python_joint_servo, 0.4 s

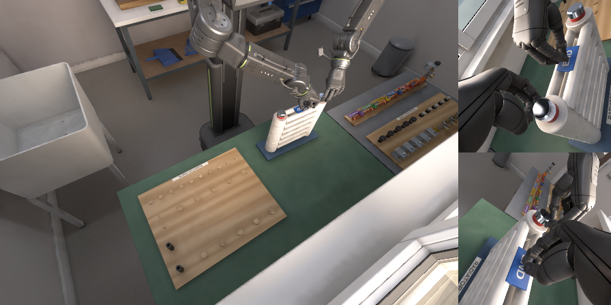R joints 79 26 -110 85 102 -30 -31, 507 -1 1016, 0 1 -100, 18 98 1, 0, tips 14 34 103, 20 40 105, 5 38 103, -8 37 46, -19 36 42. L joints 86 41 -119 104 49 -29 46, 512 98 1028, 0 -1 -100, -73 68 0, 0, tips 3 -45 94, 19 -55 104, 5 -49 102, -8 -35 47, -18 -35 43. Torso joints 925. Base. Camera 885 -583 1642, -46 29 -84, 51 86 2
right.servo_j([1.385, 0.458, -1.925, 1.492, 1.786, -0.516, -0.549])
right.gripper.move(0.000)
right.move_thumb(0.014, 0.034, 0.103)
right.move_index(0.020, 0.040, 0.105)
right.move_middle(0.005, 0.038, 0.103)
right.move_ring(-0.008, 0.037, 0.046)
right.move_little(-0.019, 0.036, 0.042)
left.servo_j([1.507, 0.713, -2.076, 1.809, 0.848, -0.501, 0.802])
left.gripper.move(0.000)
left.move_thumb(0.003, -0.045, 0.094)
left.move_index(0.019, -0.055, 0.104)
left.move_middle(0.005, -0.049, 0.102)
left.move_ring(-0.008, -0.035, 0.047)
left.move_little(-0.018, -0.035, 0.043)
torso.move(0.925)
base.move(0.000, 0.000, 0.000)

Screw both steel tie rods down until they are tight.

right.servo_j([1.389, 0.459, -1.933, 1.500, 1.775, -0.508, -0.535])
right.move_thumb(0.013, 0.031, 0.103)
right.move_index(0.020, 0.041, 0.105)
right.move_middle(0.005, 0.040, 0.104)
right.move_ring(-0.009, 0.035, 0.050)
right.move_little(-0.018, 0.034, 0.045)
left.servo_j([1.506, 0.725, -2.074, 1.827, 0.837, -0.512, 0.811])
left.move_thumb(0.016, -0.059, 0.089)
left.move_index(0.017, -0.035, 0.098)
left.move_middle(0.005, -0.034, 0.096)
left.move_ring(-0.009, -0.036, 0.047)
